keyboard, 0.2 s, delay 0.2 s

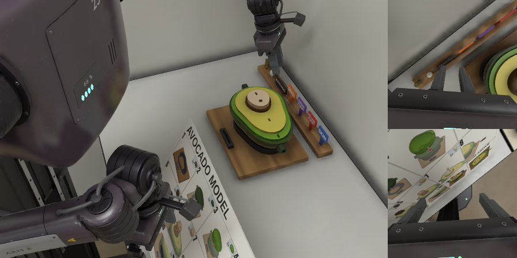R -100 757 450, 8 100 -3, -31 0 -95, 110. L 201 844 1068, 25 96 -10, -41 1 -91, 26. Base. Camera 955, -3 71 70, 100 5 0

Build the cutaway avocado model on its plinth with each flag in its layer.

L> a2 f13 w22 k1 q5
